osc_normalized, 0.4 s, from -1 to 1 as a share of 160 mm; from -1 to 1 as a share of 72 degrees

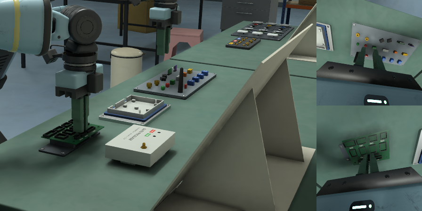R 535 -227 38, 1 0 -100, -5 100 0, 6. L 499 249 112, 1 0 -100, -5 100 0, 23. Base. Camera 1104 -1095 412, -39 87 -30, 90 43 5

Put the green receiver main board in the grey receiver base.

[0.047, 0.426, 0.167, 0.000, 0.000, 0.000, 1.00, 0.000, 0.000, 0.000, 0.000, 0.000, 0.000, 0.59, 0.000, 0.000, 0.000]
